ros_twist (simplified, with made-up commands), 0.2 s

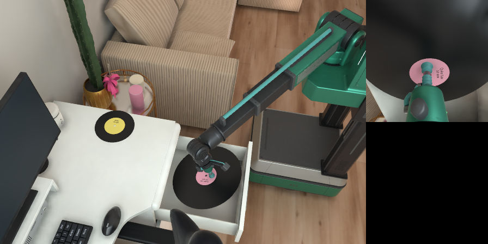R 475 596 691, -34 0 -94, 0 100 0, 0. Camera 453 1276 1949, 12 -59 -80, -98 -21 0

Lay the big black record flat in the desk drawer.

twist: {linear: {x: 0.093, y: -0.001, z: -0.189}, angular: {x: -0.01, y: -0.55, z: 0.00}}
gripper: {position: 0.000}
